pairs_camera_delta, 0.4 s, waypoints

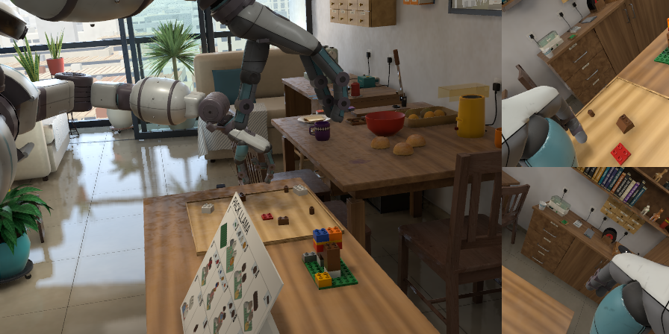R 54 -80 843, 7 95 30, 98 -13 18, 119, tips 21 -14 152, 30 130 154, 6 130 155. L 19 34 1737, 7 95 29, -99 4 11, 27, tips 21 -25 153, 22 -91 154, 9 -54 93. Base. Camera 684, -7 -95 -30

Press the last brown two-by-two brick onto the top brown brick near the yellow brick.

R: position x=+0 y=+0 z=+0 rotation rx=-0.1 ry=+0.0 rz=+0.0 thumb thumb_x=+0 thumb_y=+0 thumb_z=+0 | L: position x=-58 y=+24 z=+147 rotation rx=-1.2 ry=-20.4 rz=-6.4 grip=-1 thumb thumb_x=+0 thumb_y=+0 thumb_z=+0 index index_x=+0 index_y=+0 index_z=+0 middle middle_x=+0 middle_y=-1 middle_z=+0 | base forward=+0 left=+0 turn_left=+0.0
